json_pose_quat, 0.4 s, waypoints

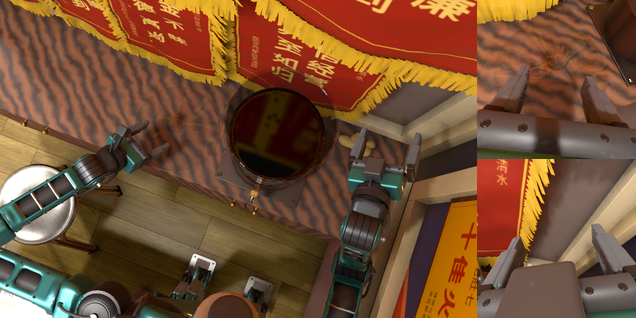R 560 -182 371, 95 -6 -32, 11 -87 48, 92. L 430 325 97, 67 -34 -66, -46 -89 -1, 70. Camera 293 28 1267, 14 6 -99, 36 -93 -1
{"right": {"position": [0.560, -0.182, 0.371], "rotation": [0.169, 0.790, 0.188, 0.558], "gripper": 0.092}, "left": {"position": [0.430, 0.325, 0.097], "rotation": [0.094, 0.886, -0.216, 0.400], "gripper": 0.070}}

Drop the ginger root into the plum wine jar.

{"right": {"position": [0.587, -0.228, 0.213], "rotation": [0.048, 0.881, 0.266, 0.387]}, "left": {"position": [0.430, 0.324, 0.097]}}
